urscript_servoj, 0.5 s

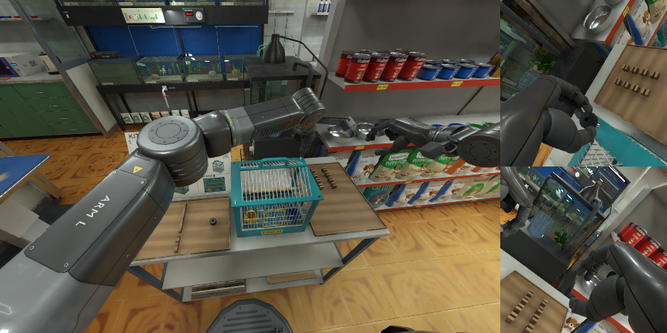R joints 95 96 -88 114 80 -33 13, 464 -437 321, 46 8 -89, 87 16 46, 34, tips 15 23 125, 23 71 126, 7 72 125, -10 40 66, -21 39 60. L joints 97 -19 -92 49 74 -63 44, 530 -241 261, 0 0 -100, -87 49 0, 18, tips 16 -30 124, 24 -64 125, 6 -63 125, -10 -43 56, -22 -42 51. Torso joints 381. Base. Head -5 43. Camera 75 -12 628, 73 -6 -68, -9 -100 0
servoj([1.6615, 1.6821, -1.5360, 1.9833, 1.4020, -0.5740, 0.2283]) # right
rq_move(165) # right
set_thumb([0.015, 0.023, 0.125]) # right
set_index([0.023, 0.071, 0.126]) # right
set_middle([0.007, 0.072, 0.125]) # right
set_ring([-0.010, 0.040, 0.066]) # right
set_little([-0.021, 0.039, 0.060]) # right
servoj([1.6985, -0.3264, -1.6115, 0.8535, 1.2845, -1.0929, 0.7695]) # left
rq_move(207) # left
set_thumb([0.016, -0.030, 0.124]) # left
set_index([0.024, -0.064, 0.125]) # left
set_middle([0.006, -0.063, 0.125]) # left
set_ring([-0.010, -0.043, 0.056]) # left
set_little([-0.022, -0.042, 0.051]) # left
set_torso([0.381])
set_base([0.000, 0.000, 0.0000])
set_head([-0.0861, 0.7509])

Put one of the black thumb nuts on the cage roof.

servoj([1.6601, 1.6832, -1.5360, 1.9888, 1.3946, -0.5736, 0.2364]) # right
rq_move(166) # right
set_middle([0.007, 0.071, 0.125]) # right
set_ring([-0.010, 0.040, 0.065]) # right
servoj([1.6914, -0.3125, -1.6109, 0.8718, 1.2811, -1.0824, 0.7699]) # left
rq_move(246) # left
set_thumb([0.017, -0.040, 0.121]) # left
set_index([0.023, -0.060, 0.124]) # left
set_middle([0.006, -0.056, 0.123]) # left
set_ring([-0.011, -0.043, 0.055]) # left
set_little([-0.021, -0.041, 0.052]) # left
set_base([0.000, 0.000, -0.0001])
set_head([-0.0854, 0.7491])
